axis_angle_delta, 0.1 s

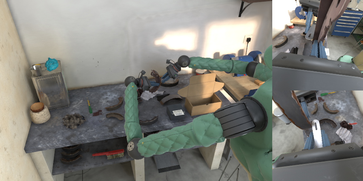R 837 176 333, 24 66 -71, 97 -19 16, 23. L 817 233 324, -7 -96 -28, -98 12 -16, 3. Base. Camera -413 845 1209, 78 -28 -57, -36 -93 -4

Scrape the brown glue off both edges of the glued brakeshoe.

right position: -1.0 0.5 5.0; rotation: -0.98 0.18 -0.13 8.3; gripper: 0.1
left position: 0.1 0.1 0.1; rotation: -0.24 -0.19 0.95 0.4; gripper: 0.0
base: 0.0 0.0 0.0
